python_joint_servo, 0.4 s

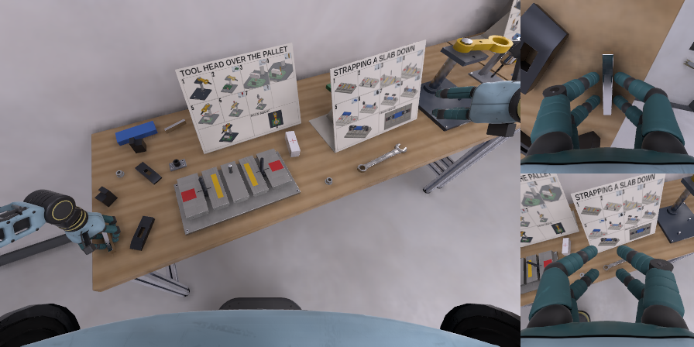R joints -28 71 41 127 66 -62 112, 498 -389 1187, 76 7 -64, 9 -100 0, 24, tips 19 -20 131, 19 20 131, -19 20 131, -19 -20 131. L joints 11 78 -52 93 73 -51 -40, 334 463 817, 0 -1 -100, -57 82 0, 18, tips 19 16 131, 19 -18 131, -19 -18 131, -19 17 131. Torso joints 818. Base. Head 0 57. Camera 122 0 1505, 54 0 -84, 0 -100 0
right.servo_j([-0.485, 1.235, 0.712, 2.221, 1.148, -1.084, 1.946])
right.gripper.move(0.024)
right.move_thumb(0.019, -0.020, 0.131)
right.move_index(0.019, 0.020, 0.131)
right.move_middle(-0.019, 0.020, 0.131)
right.move_ring(-0.019, -0.020, 0.131)
left.servo_j([0.199, 1.367, -0.908, 1.620, 1.280, -0.897, -0.694])
left.gripper.move(0.018)
left.move_thumb(0.019, 0.016, 0.131)
left.move_index(0.019, -0.018, 0.131)
left.move_middle(-0.019, -0.018, 0.131)
left.move_ring(-0.019, 0.017, 0.131)
torso.move(0.818)
base.move(0.000, 0.000, 0.000)
head.move(-0.001, 0.999)

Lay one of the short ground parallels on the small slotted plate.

right.move_ring(-0.019, -0.021, 0.131)
left.gripper.move(0.007)
left.move_thumb(0.019, 0.011, 0.130)
left.move_index(0.019, -0.012, 0.131)
left.move_middle(-0.019, -0.012, 0.131)
left.move_ring(-0.019, 0.010, 0.131)
